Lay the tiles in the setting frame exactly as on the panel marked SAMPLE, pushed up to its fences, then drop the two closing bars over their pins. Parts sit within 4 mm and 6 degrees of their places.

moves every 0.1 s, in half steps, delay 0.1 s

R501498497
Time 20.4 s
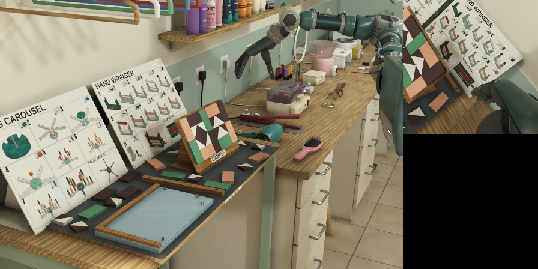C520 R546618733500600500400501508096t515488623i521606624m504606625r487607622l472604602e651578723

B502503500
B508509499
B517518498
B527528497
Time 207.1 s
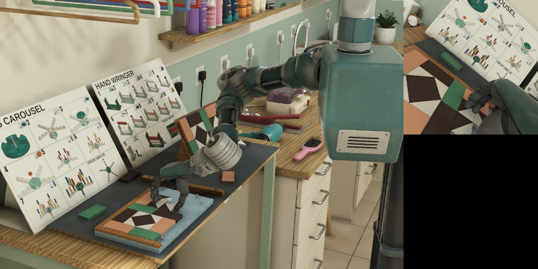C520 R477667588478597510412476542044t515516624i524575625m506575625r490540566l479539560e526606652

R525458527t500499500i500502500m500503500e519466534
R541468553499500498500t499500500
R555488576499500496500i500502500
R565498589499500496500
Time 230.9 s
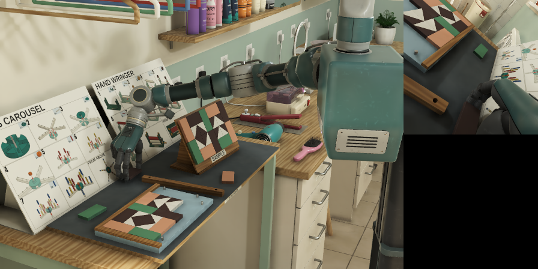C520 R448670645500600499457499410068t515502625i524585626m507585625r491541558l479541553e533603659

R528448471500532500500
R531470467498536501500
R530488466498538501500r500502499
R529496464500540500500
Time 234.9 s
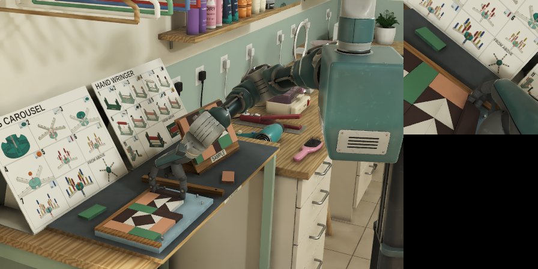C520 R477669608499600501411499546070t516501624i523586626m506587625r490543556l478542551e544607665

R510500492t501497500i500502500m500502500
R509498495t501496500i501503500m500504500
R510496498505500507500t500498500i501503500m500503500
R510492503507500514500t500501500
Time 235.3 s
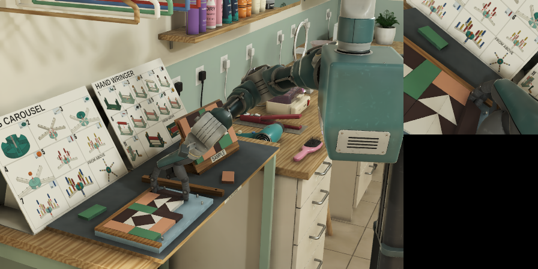C520 R479669607499600501411499546077t517498624i523590625m506590625r490543556l478542551e544608665

R510490505508500516500
R507490506508500516500i500502500m500503500r500499502l500499501
R496494506t499501500r500498506l501498505
R482498509r500498505l500499504
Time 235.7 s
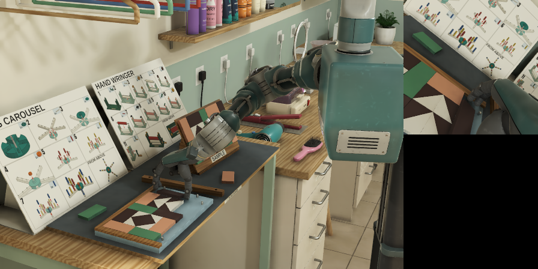C520 R480668608488599507412486545078t517499624i524592626m506592625r490543556l478541551e547608666

R474498510501500502500r500497505l500499503e494488502
R476498509r500498503l500500502
R481498505r500499503
R486498503
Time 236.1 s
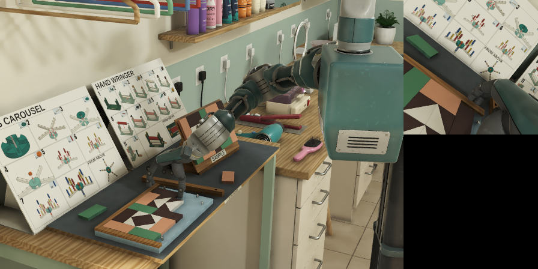C520 R474668611487599507412485545079t516499624i524593626m506594625r490539563l478540556e546607666

Rl500500502
Rr500501501
Rt499502501r500501501
hold
Rl501499501
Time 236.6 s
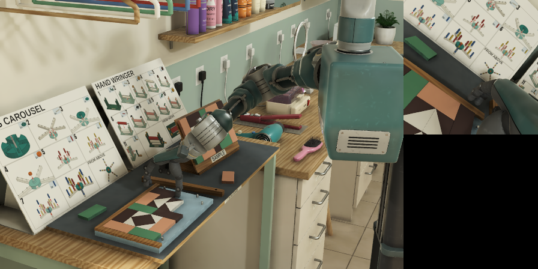C520 R473667611487599507412485545080t515499624i524593626m506594625r490540565l478540558e545607665

R507496495
R508488493t500502500
R498472488
R477460485499502498500i500498500m500497500r500500501l500500501
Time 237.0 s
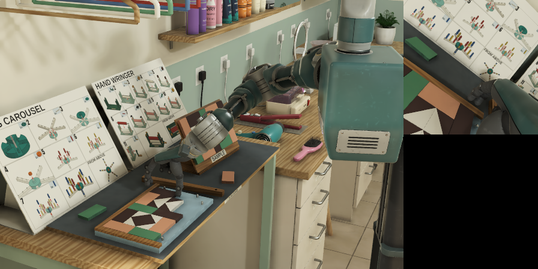C520 R474666610487599507412485545078t515501625i524593626m506594625r490540565l479539559e545607666

R447468471498502494500t500506500i500492500m500491500
R419484459497504492500t500511500i500489500m500488500
R405496450497504492500t500511500i500489500m500488500e422506439
R403498450498504494500t500510500i500496500m500495500e425502436
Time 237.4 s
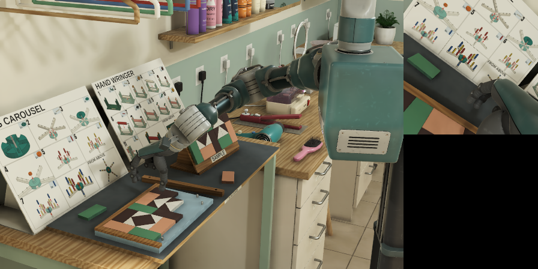C520 R461661604491599505413490548061t515508625i524584626m506584625r490540566l479539560e536607660

R406498451496504495500t500502500i500495500m500496500e430502432
R406498451496506495500t500502500e433502427
R406496451496506495500t500499500i500499500m500499500
R411498454496504495500t500505500i500498500m500497500r500500499l500500499
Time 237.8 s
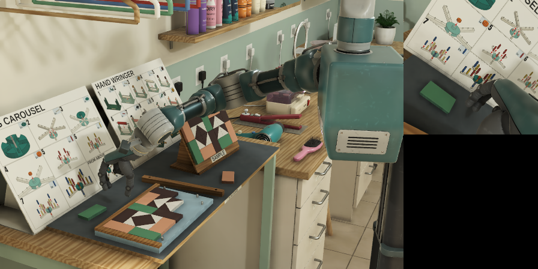C520 R442661594496600503414495551050t515513625i524578626m506579625r490540566l479539560e521608646

R432508465t500501500i500499500m500499500r500500501l501500500
R455518476499502498500t500503500i500498500m500498500r499500500
R479514489500502500500t500500499i500500499m500501500r500500501
Ri500500499
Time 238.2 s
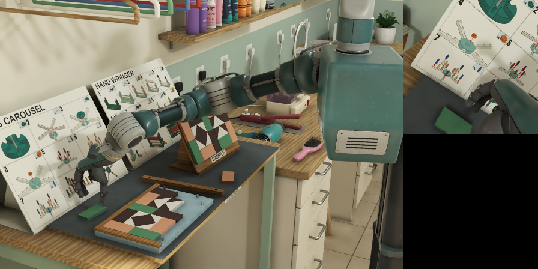C520 R429664588500600501415499553046t515516625i524577626m506577625r490540566l479539560e512608632

R502500499i500501500
hold
R502504499
R504522499500502500500
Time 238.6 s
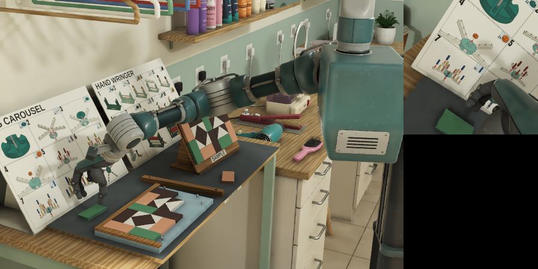C520 R428664588499600501415499553047t515516624i524578625m506578625r490540566l479539560e512608631

R504540499t500500501
R503544497
R501532497e501508491
R503524497
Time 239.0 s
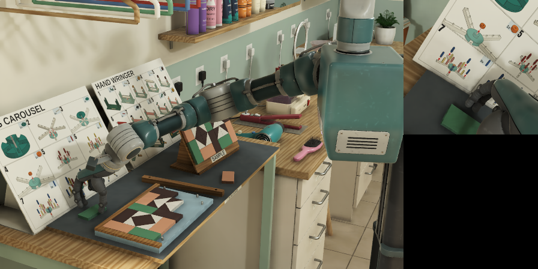C520 R428671588499600501416499553048t515515625i524578625m506578625r490540566l479539560e513611629

R501514497
hold
R502508499
hold
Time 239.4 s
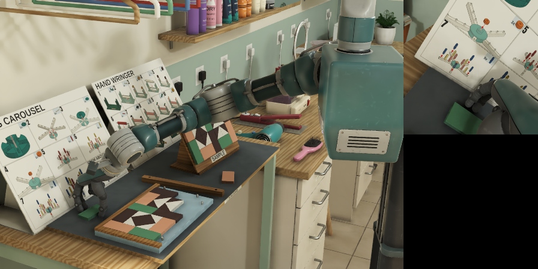C520 R428673588499600501415499553047t515516625i524578625m506578625r490540566l479539560e513612629

hold
Rt500503500i500497500m500497500
R504506499t500505500i500495500m500495500
Ri500495500
Rt501505500i500495500m500495500
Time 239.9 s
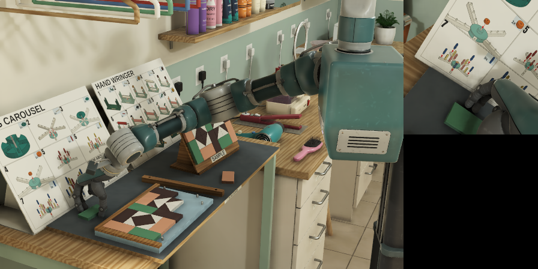C520 R428673588500600500415500553045t514516625i524576625m506576625r490540566l479539560e512612628

Rt501505500i500495500m500495500
Ri500495500m500495500
Rt501506500i500495500m500495500
Rt501507500i500495500m500495500
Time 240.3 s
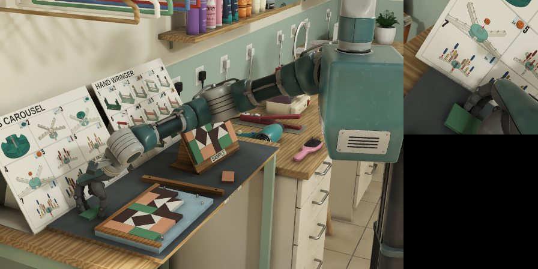C520 R429673587500600500415500553038t514517625i524570625m506570625r490540566l479539560e512612628

Ri500495500m500495500
Rt501505500i500494500m500495500
Rt501507499i500498499m500499499r500500499
Rt501512498i499497499m500497499r500500498l500500498
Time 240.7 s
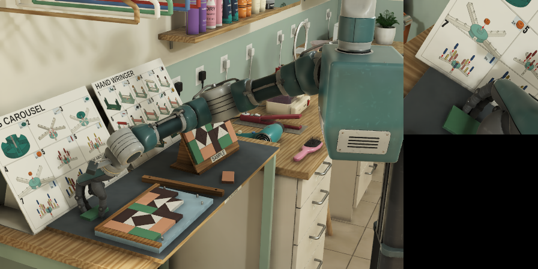C520 R428673587500600500415500553033t514517625i524565626m506565626r490540566l479539560e512612628

Rt502518497i499496498m500496498r500500497l500500497
Rt502518497r500500497
Rt502518497i499494499m499494498r500500497l501500497
Ri499494499r500500497
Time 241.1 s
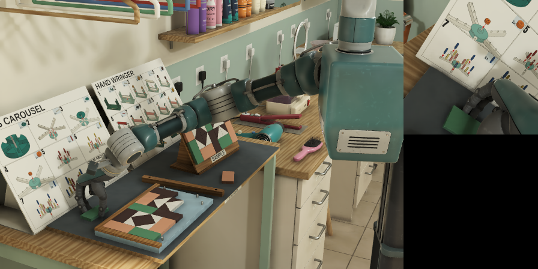C520 R429673587500600500415500553032t514518625i524565625m507565625r490540563l479539557e512612628

Rr500500497l501501498
Rr500500497l500500498
hold
R501504502r500500497l500500498
R501490502
R505470502
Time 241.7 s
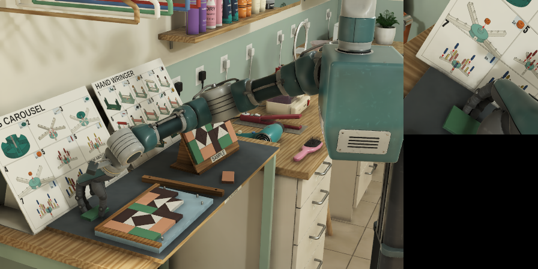C520 R429673587500600500415500553032t514518625i523564626m506565625r491540559l479539554e512612628

R521444499r499501499l500501499
R545432496
R575450496501498502500e520486550
R596474495500494500500t501517497i499493498r500501499l500501499e531496555
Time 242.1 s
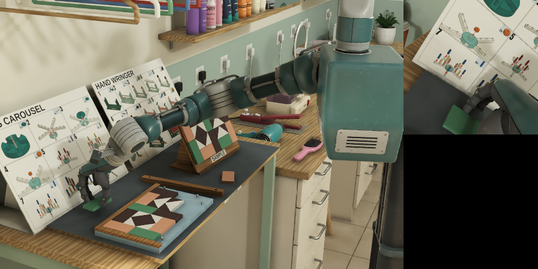C520 R432664588499600501416499554031t514519625i523565626m506565626r490541557l479540552e514609633

R609492496e539504554
R611498495499494498500e541508547
R612502493501494497500t501516497r500502499e539510543
R612502493501494497500e538510539
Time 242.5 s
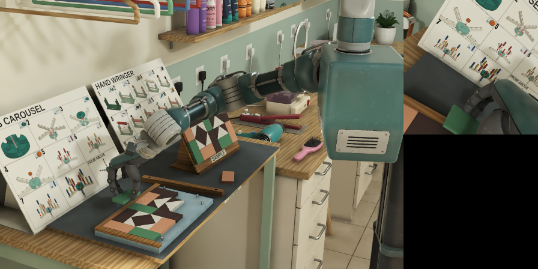C520 R453661587498600500414498551031t514519625i523566626m506566626r490541556l478541551e521609644

R612502493e539512537
R611502496499496498500e540510532
R611502494499494498500e536508529
R604502494e532510524
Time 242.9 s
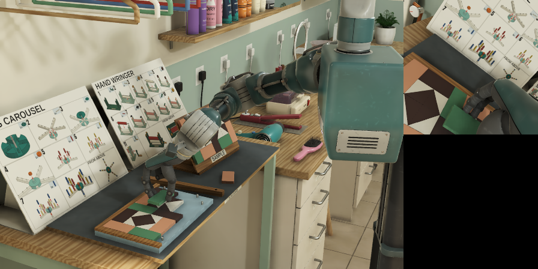C520 R475661586498600500412498548031t514519625i523566626m506566626r490543556l478541551e529611651

R583510495502496499500e527512516
R558518496
R529516498
R512506498
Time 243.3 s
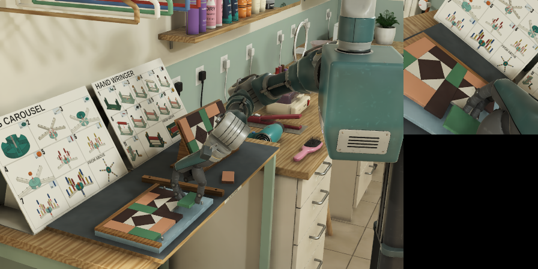C520 R492663586498600501411498545031t514519625i523566626m506566626r490543556l478541551e534614655

R503500497499500498500
hold
hold
R497512497t500516497i500492498m500493497
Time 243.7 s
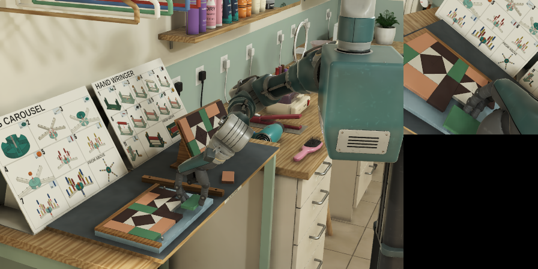C520 R493664586499600501411499545031t514519625i523566626m506566626r490543556l478541551e535614655

R492524496
R494528496
R499522496
R501514497
